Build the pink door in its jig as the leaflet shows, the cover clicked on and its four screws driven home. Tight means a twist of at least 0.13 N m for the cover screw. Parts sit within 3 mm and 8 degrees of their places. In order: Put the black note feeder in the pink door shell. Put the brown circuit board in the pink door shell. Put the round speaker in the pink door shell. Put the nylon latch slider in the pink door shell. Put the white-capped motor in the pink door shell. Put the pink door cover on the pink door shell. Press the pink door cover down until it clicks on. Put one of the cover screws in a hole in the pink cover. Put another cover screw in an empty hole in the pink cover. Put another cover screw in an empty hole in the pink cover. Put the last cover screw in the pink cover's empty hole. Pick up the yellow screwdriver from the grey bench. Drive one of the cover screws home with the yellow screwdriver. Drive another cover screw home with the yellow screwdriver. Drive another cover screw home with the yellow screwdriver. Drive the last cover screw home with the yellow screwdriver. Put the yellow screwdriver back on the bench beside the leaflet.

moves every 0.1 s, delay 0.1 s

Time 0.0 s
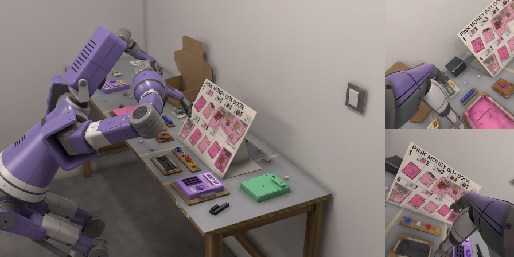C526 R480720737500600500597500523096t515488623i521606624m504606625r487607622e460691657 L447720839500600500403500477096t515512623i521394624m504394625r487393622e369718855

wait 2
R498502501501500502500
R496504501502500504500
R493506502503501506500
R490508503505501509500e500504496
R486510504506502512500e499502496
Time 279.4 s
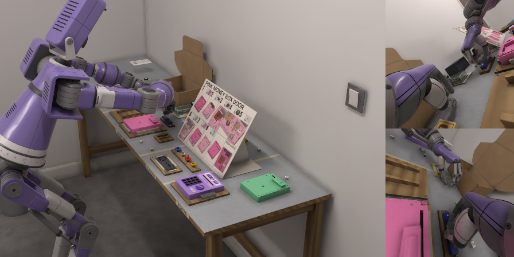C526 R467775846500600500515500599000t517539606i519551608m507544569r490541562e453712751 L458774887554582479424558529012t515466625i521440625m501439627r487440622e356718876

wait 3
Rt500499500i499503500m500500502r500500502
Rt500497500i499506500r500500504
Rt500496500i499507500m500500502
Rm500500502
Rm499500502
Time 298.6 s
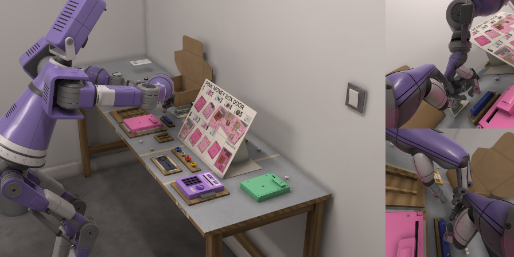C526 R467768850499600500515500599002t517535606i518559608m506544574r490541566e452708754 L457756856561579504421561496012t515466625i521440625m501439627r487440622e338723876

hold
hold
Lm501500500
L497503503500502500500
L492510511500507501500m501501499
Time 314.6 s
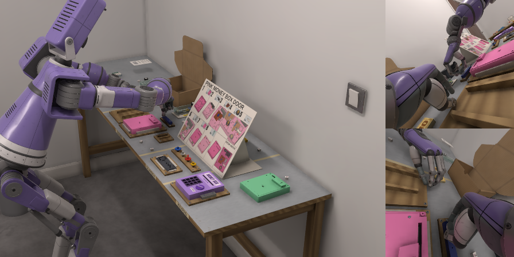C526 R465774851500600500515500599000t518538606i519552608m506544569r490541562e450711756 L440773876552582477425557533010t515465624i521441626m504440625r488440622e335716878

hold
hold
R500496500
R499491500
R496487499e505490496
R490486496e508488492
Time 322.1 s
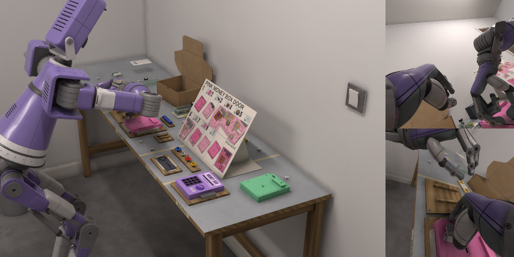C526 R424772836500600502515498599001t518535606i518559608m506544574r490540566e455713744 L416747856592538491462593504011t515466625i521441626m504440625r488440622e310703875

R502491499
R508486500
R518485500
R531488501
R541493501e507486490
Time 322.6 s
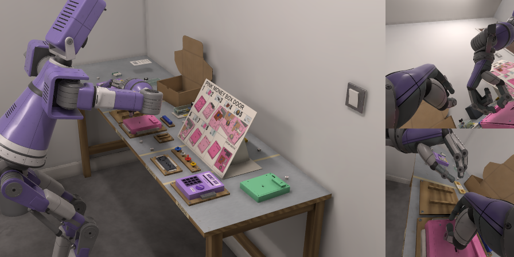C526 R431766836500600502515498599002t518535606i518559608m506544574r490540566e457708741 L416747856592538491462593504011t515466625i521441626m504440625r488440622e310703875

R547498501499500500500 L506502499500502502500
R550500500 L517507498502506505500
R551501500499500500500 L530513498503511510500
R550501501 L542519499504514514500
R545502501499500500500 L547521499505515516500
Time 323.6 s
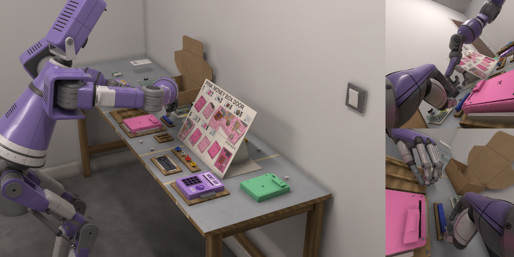C526 R473768836500600500515500599002t518535606i518559608m506544574r490540566e458705740 L447762854565569469438572531011t515466625i521441626m504440625r488440622e334720877

hold
hold
hold
R497509502
R494517504
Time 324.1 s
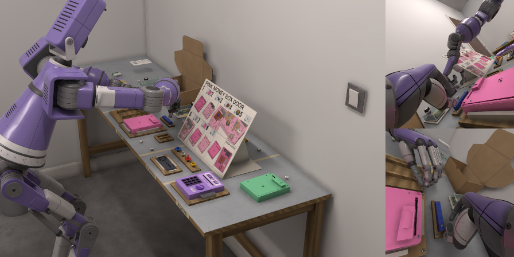C526 R474769836500600500515500599002t518535606i518559608m506544574r490540566e458706740 L447763853563570468437571532011t515466625i521441626m504440625r488440622e335720877

R494518503
R498512501
R500507500
hold
hold
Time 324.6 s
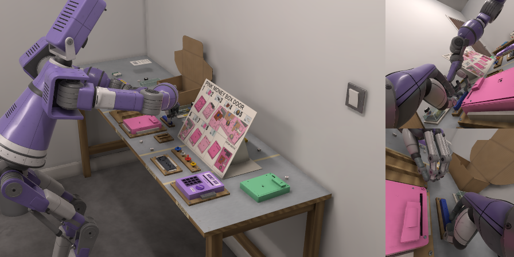C526 R472775837500600500515500599002t518535606i518559608m506544574r490540566e457710742 L447763853563570468437571532011t515466625i521441626m504440625r488440622e335720877

R500500500
Rt500502500i500497500
Rt500504500i501495500
Rt500504500
Ri501495500
Rt500498500i500499500
Rt500499499i500500499m500500498r500500498
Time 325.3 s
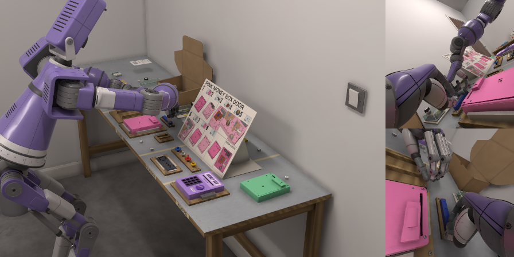C526 R472775837500600500515500599000t518538606i519553608m506544574r490540566e457710742 L447763853563570468437571532011t515466625i521441626m504440625r488440622e335720877

Rt500501499i500498499m500500497r500500497
Rm500500497
Rm500500497r500500498
hold
Rt500502500r500501499
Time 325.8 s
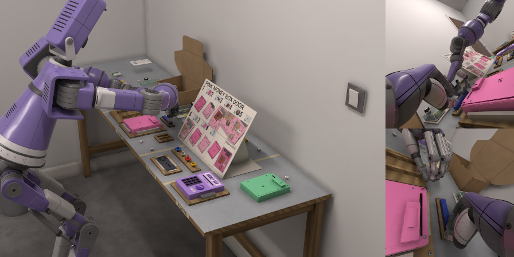C526 R472775837500600500515500599000t518538606i519552608m506544571r490540563e457710742 L447763853563570468437571531011t515466625i521441626m504440625r488440622e335720877

hold
Rr500500499
hold
hold
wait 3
R500500499
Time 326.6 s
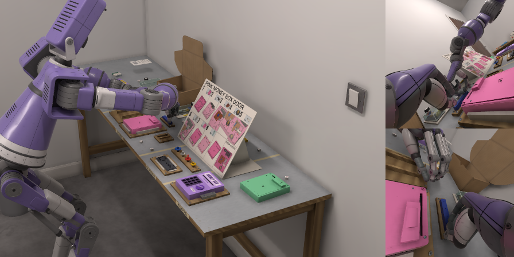C526 R472775837500600500515500599000t518538606i519552608m506544570r490541561e457710742 L447763853563570468437571532011t515466625i521441626m504440625r488440622e335720877

hold
R500500499
hold
R500499499
hold
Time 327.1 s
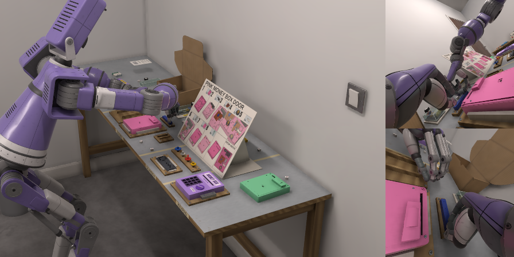C526 R472775837500600500515500599000t518538606i519553608m506544570r490541561e457710742 L447763853563570468437571531011t515466625i521441626m504440625r488440622e335720877

R500499500
hold
hold
hold
R500499500
hold
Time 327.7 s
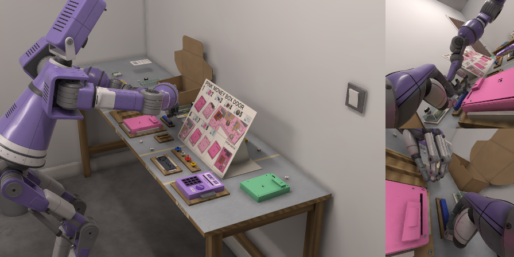C526 R472775837500600500515500599000t518538606i519553608m506544570r490541561e457709741 L447763853563570468437571531011t515466625i521441626m504440625r488440622e335720877

R500498500
R500497500
R500497500
R500498500i501497498
hold
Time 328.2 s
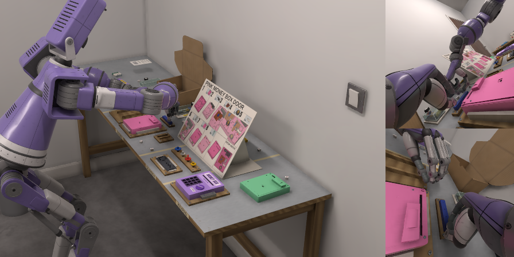C526 R472774837500600500515500599000t518538606i519553608m506544570r490541561e457709741 L447763853563570468437571532011t515466625i521441626m504440625r488440622e335720877

hold
R500500500
hold
hold
R500496500
R499491500
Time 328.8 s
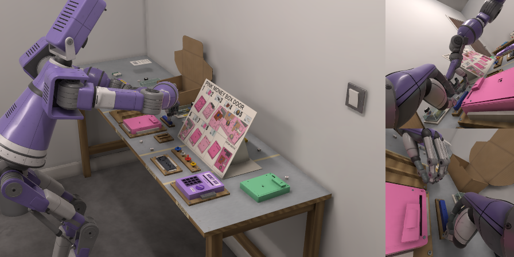C526 R472773837500600500515500599000t518538606i520552608m506544570r490541561e457708741 L447763853563570468437571531011t515466625i521441626m504440625r488440622e335720877

R496488498
R491487495
R483487489
R475488483e507488479
R467493479501500500500e507491475
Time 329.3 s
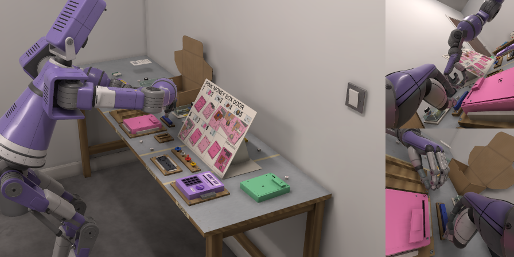C526 R466767833500600500515500599000t518538606i520552608m506544570r490541561e460704735 L447763853563570468437571531011t515466625i521441626m504440625r488440622e335720877

R462496476502500500500
R458500474502500500500
R458499474502500500500
R459499475502500500500
R462499476e499508483
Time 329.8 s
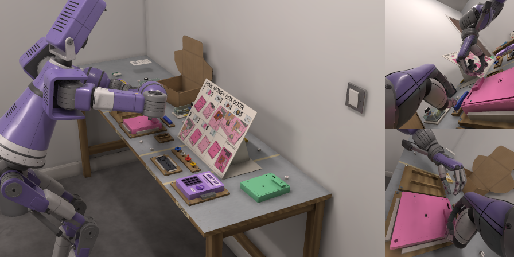C526 R446765821501600504515496599000t518538606i520552608m506544570r490541561e461706722 L447763853563570468437571532011t515466625i521441626m504440625r488440622e335720877

R469502481501500501500e499506487
R477504486501500501500
R484506490
R488508492
R490509493
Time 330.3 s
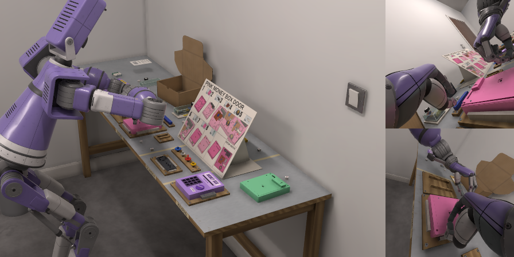C526 R433767812501600506515494599000t518538606i520552608m506544570r490541561e460710717 L447763853563570468437571531011t515466625i521441626m504440625r488440622e335720877

R490508494501500500500
R494505497
R498502499
R500500500
hold
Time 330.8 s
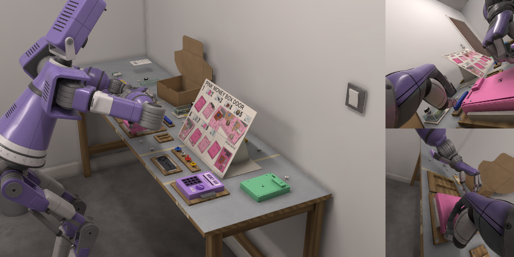C526 R430770810501600507515493599000t518538606i520552608m506544570r490541561e460713716 L447763853563570468437571531011t515466625i521441626m504440625r488440622e335720877

L499499499500499500500
L493496495500495497500
L485493491499491494500
L480492488498488492500
L479491486498487491500
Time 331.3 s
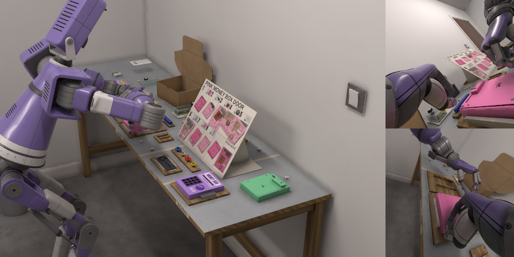C526 R430769810501600507515493599000t518538606i520552608m506544570r490541561e460713716 L443760850571565475439576523011t515466625i521441626m504440625r488440622e325724874

L479492485498486492500
L478491485498485491500
L474489484497483489500
L473489486498482489500
L478492489499485492500
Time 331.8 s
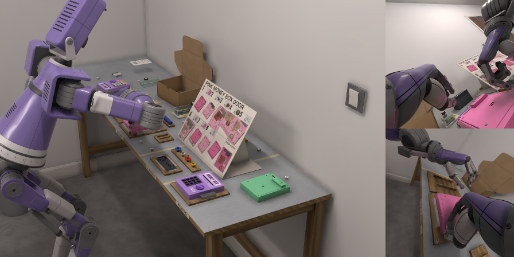C526 R430769810501600507515493599000t518538606i520552608m506544570r490541561e460713716 L431754843586551495449586504011t515466625i521441626m504440625r488440622e304744848

L486495493499490495500
L495498497
hold
hold
hold
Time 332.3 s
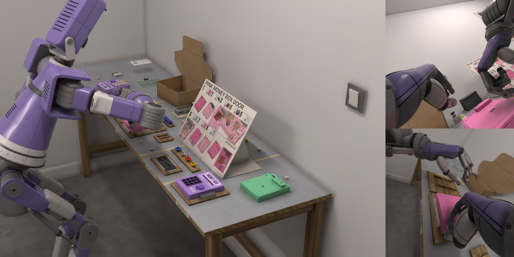C526 R430769810501600507515493599000t518538606i520552608m506544570r490541561e460713716 L427753841588547502453588499011t515466625i521441626m504440625r488440622e300749836

R499501500
R499502499
R499503499
R500504500
R500504500
R500503500
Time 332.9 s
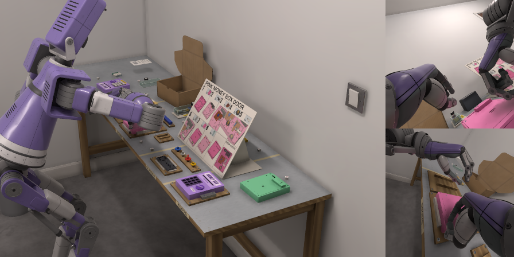C526 R429771810501600507515493599000t518538606i520552608m506544570r490541561e459714716 L427753841588547502453588499011t515466625i521441626m504440625r488440622e300749836

R500502500
hold
hold
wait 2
R501501500
hold
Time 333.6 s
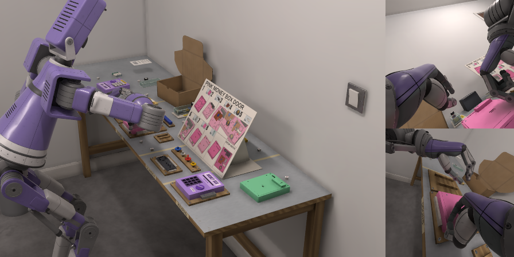C526 R429772810501600507515493599000t518538606i520552608m506544570r490541561e459714716 L427753841588547502453588499011t515466625i521441626m504440625r488440622e300749836

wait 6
R500501500
hold
hold
hold
Ri500499500
